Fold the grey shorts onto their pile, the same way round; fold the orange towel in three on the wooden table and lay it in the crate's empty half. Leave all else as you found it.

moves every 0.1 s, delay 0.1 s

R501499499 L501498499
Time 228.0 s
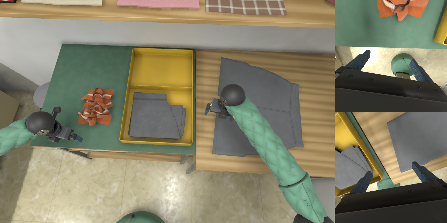C569 R555715322500600500596500474110e612678210 L380724302500600500597500474110e271687240

B501498500
B505493499
B509486498
B513479497
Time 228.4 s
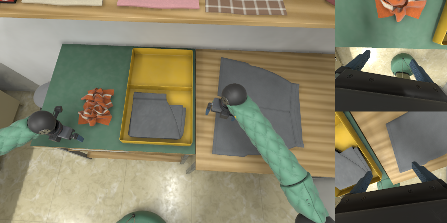C569 R558714323500600500596500473110e614678210 L382724303500600500596500474110e273687241

B518472496
B522466495
B525461494
B527457494
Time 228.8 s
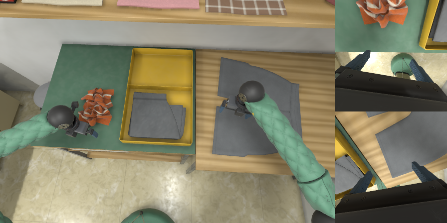C569 R573715325500600500596500472110e628678212 L397724307500600500596500473110e288687248

R499497498 B530452493
B532449492
B535446492
B535445492
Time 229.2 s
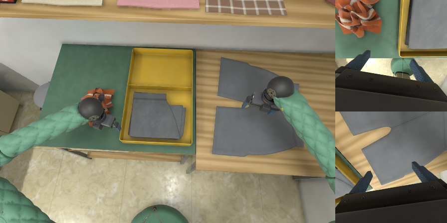C569 R604715330500600500595500470110e653678215 L428724316500600500595500470110e314687257

B535443491
B535444491
L500498498 B534446492
B534447492
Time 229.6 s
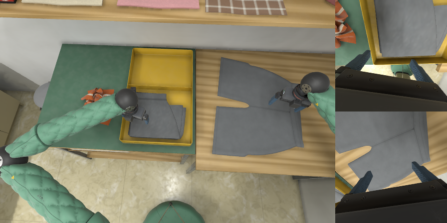C569 R637715334500600500595500467110e683678218 L461724325500600500595500468110e344687269

B532450493
B530454493
B526459494
B522464494
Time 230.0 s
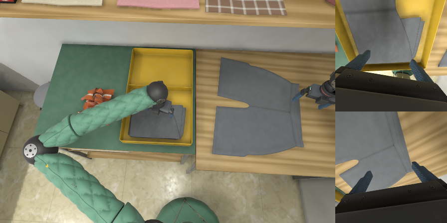C569 R666715337500600500594500466110e709678221 L489724332500600500594500466110e372687278

B518471496
B515477497
B511483497
B506491498
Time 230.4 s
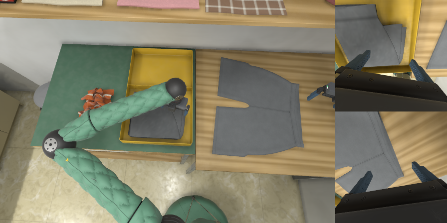C569 R681715338500600500593500465110e726678221 L504724335500600500594500465110e389687284

hold
hold
hold
hold
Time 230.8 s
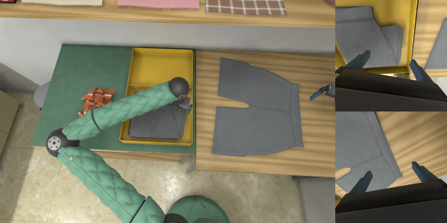C569 R684714338500600500593500464110e729678221 L507724336500600500593500464110e392687285

hold
hold
hold
hold
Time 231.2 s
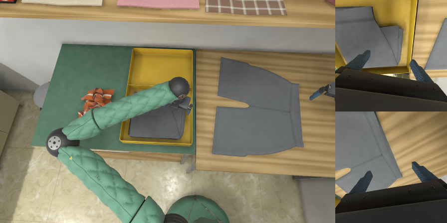C569 R684715339500600500593500464110e729678222 L507724336500600500593500464110e393687285

R500499498
L501499499
Re498500506 Le504497505
R501499499
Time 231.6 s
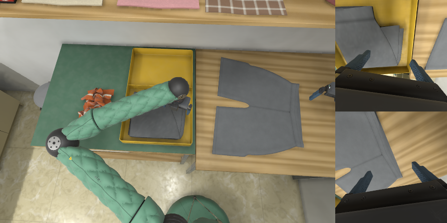C569 R684715339500600500593500464110e729678221 L507724336500600500593500464110e392687285

Re498497505 Le502492503
Re498495505 Le502490503
Re499493505 L500498499e502488504
Re499494505 Le502488504
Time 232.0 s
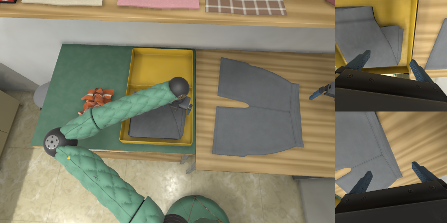C569 R684715339500600500593500464110e729675221 L507724336500600500593500464110e392684285

Re499493505 Le503486504
R501500499e498492505 Le503486504
Re498493505 Le503487504
Re498494506 Le503489505
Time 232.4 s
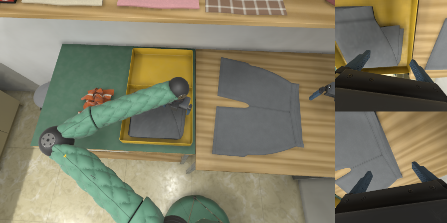C569 R684715339500600500593500464110e730671221 L507724336500600500593500464110e392678284

Re498492506 Le503486505
Re498491505 Le503484505
Re498492505 Le503486505
Re498492506 Le504486505
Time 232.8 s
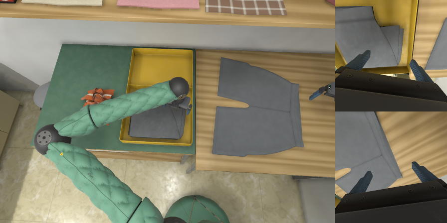C569 R684715339500600500593500464110e730667221 L507724336500600500593500464110e391672284

Re498491506 Le504485505
Re498491506 Le504484506
Re498490506 Le504483506
R500499498e497489506 Le505483507
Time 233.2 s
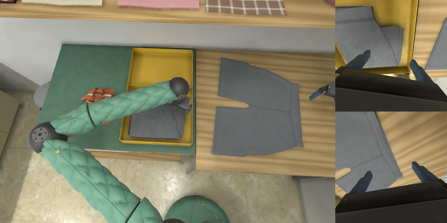C569 R684715339500600500593500464110e731662221 L507724336500600500593500464110e391666284

Re497491506 L501498498e504484506
Re497494506 Le504489506
Re497496506 L501497499e504492506
R501498499 Le506493507
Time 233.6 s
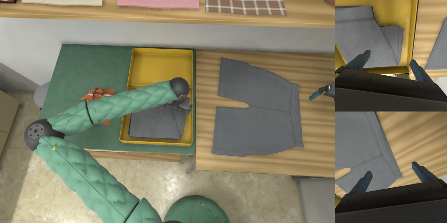C569 R684715339500600500593500464110e731657221 L507724336500600500593500464110e391659285

hold
hold
L500497499
hold
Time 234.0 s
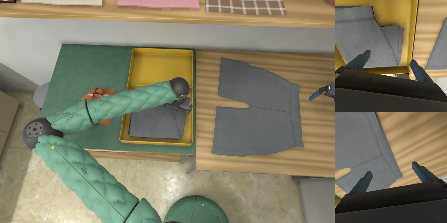C569 R684715339500600500593500464110e731655221 L507724336500600500593500464110e392657285

hold
hold
R500500503 L509498506
R499502508500501500494 L519498514501499500494
R499505513 L528499522e528493533
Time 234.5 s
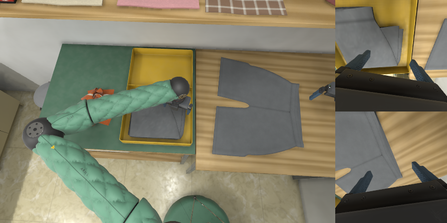C569 R684715339500600500593500464110e731655221 L508724337500600500593500465110e393657286

R499507516500501500491 L533500528501499500497
R499507517500502500500 L536499530502498500500
R498508517501502500496 L535500529502498500496
R499507516 L534499529502499499500
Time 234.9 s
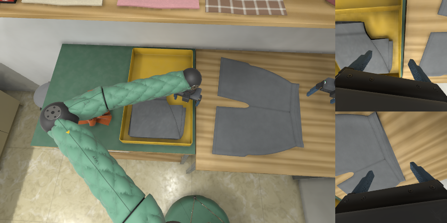C569 R683718346500600499593500463101e727657228 L520725347500600501594500466101e405655300

R499507516501501500496 L533499529502499499496e537497530
R499507516500502500500 L532500529502499500500
R499508517500502500497 L532500530502499500497
R499509517e484505521 L532501531502498499500
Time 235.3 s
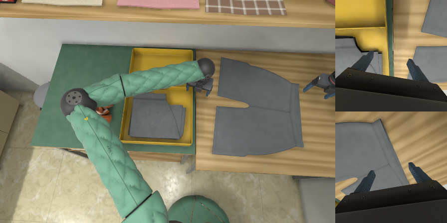C569 R682723355500600500592500460093e723659234 L537725362500600503595501468093e420654312

R499510517501501500496 L531501531502498499496
R499509516501502500500 L530501531502499500500
R499511516500502500496 L529503531502499500496
R500510516 L528502531503499500500e541504520
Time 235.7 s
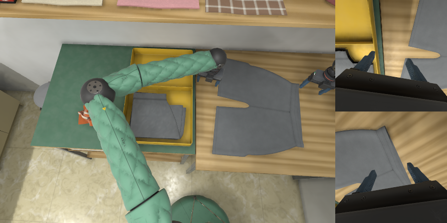C569 R682727362500600500591500458086e718661241 L549726375501600505596500470086e436654321

R500510517501501500497 L528503531503499499497e542503519
R500510516501502500500 L528505531502499499500
R500511516500502499496 L526508532502499499496
R499513516500502499500 L526511532
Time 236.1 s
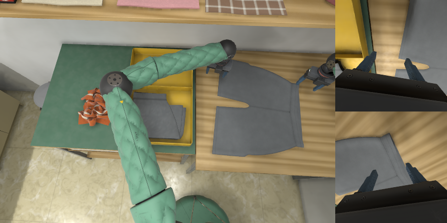C569 R682732370499600500590500456079e713664247 L562729389501600507596501472079e451655328

R499513516501502500496 L526512532502499500496e546513514
R500513515 L525514532502498500500e547511513
R499513516501501500497 L525515533502499499497
R500514516500502500500 L524517532502499499500
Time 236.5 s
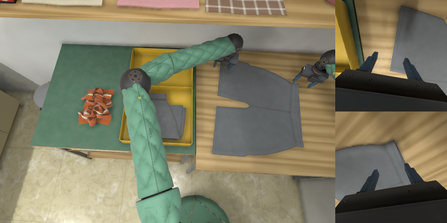C569 R682739379500600500589500453071e707667254 L575735406502600509597501474071e468658333

R500515516500502500496 L524519532503499500496
R500515516 L523521533503499500500
R499514515501501499500 L522520533502499499500e559521504
R500513513501502499500 L519519529502499499500
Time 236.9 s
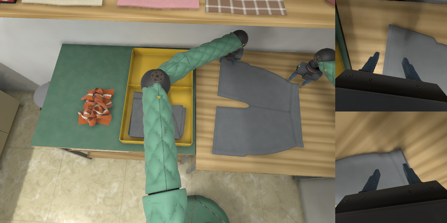C569 R682747386499600499587500451064e699671261 L586744421502599511597501475064e486665336

R500512511501502500496 L517516525502499500496
R500509508 L512513519502500500500
R500505506 L508508513
R499501502 L502503506
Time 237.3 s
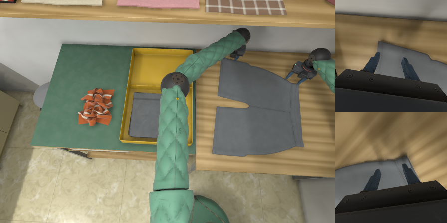C569 R682753392500600500586500450060e692675266 L594752432503599512597500476060e504671336

hold
L499498499
hold
R500499499 L500499499
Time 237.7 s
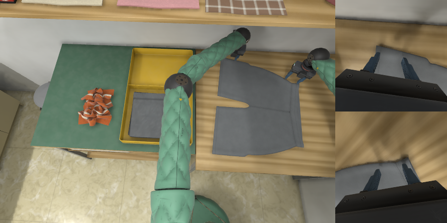C569 R682754393500600500586500450060e691675266 L595754434503599513597500476060e506672336

R500502499 L499502499
R499505497500501500500 L499505498500499500500
R499509496 L499508498
R499511495 L500510498
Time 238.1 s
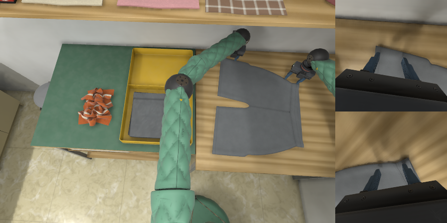C569 R682755393500600500586500449060e691676266 L595756434503599513597500477060e507673335

R499508496 L499508498501500500500
R500504497 L499505498
hold
R499499498
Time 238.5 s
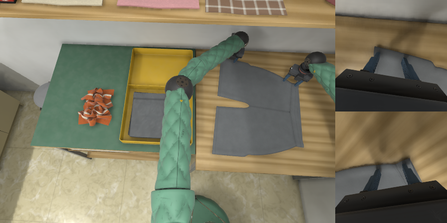C569 R682760392500600500586500449060e691678266 L595760434503599514597500477060e507676335

hold
R500498499499500500500
R500498499
hold
